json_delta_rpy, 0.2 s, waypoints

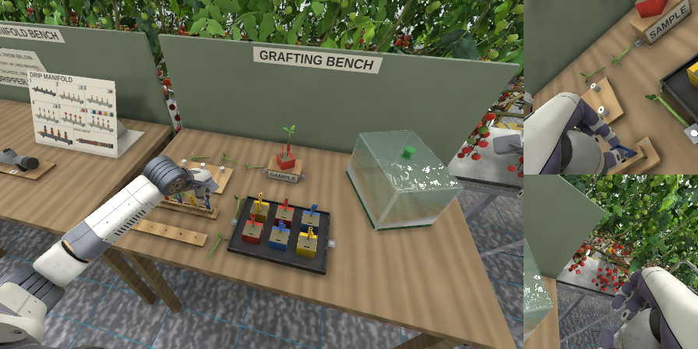R 549 -376 344, 35 -19 -92, 81 -43 40, 16, tips 17 25 107, 17 69 108, 6 43 74, -10 40 66, -22 39 60. L 550 311 84, 0 0 -100, -100 0 0, 0, tips 15 -38 124, 17 -55 126, 6 -44 74, -10 -40 66, -21 -39 59. Base. Head 15 45. Camera 129 21 665, 68 18 -71, 26 -97 0

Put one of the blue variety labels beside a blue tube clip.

{"right": {"grip": 0.17, "thumb": {"thumb_x": 0.0, "thumb_y": 0.1, "thumb_z": 0.0}, "index": {"index_x": -0.3, "index_y": -0.3, "index_z": -0.1}, "middle": {"middle_x": 0.0, "middle_y": 0.0, "middle_z": 0.1}, "ring": {"ring_x": 0.0, "ring_y": 0.0, "ring_z": 0.1}, "little": {"little_x": 0.2, "little_y": 0.0, "little_z": 0.0}}, "left": {"position": {"x": 0.0, "y": 0.1, "z": 0.1}, "thumb": {"thumb_x": 0.0, "thumb_y": -3.9, "thumb_z": 0.0}, "index": {"index_x": 0.2, "index_y": 3.6, "index_z": -0.7}, "middle": {"middle_x": 0.0, "middle_y": 0.0, "middle_z": 0.1}, "ring": {"ring_x": 0.0, "ring_y": 0.1, "ring_z": -0.1}, "little": {"little_x": 0.2, "little_y": 0.0, "little_z": 0.0}}, "base": {"forward": 0.0, "left": 0.1, "turn_left": 0.0}}
